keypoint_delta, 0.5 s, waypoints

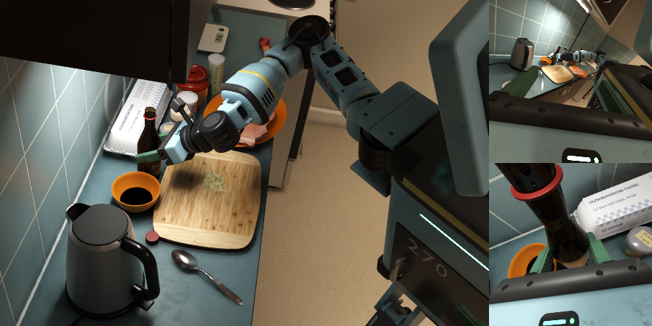R -125 904 993, -79 57 24, 30 1 95, 57. L 306 615 363, -50 7 87, 82 -27 50, 110. Camera 992, 8 68 73, 99 -12 0

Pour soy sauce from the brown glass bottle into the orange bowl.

R500487500505501510499501491 L500500500
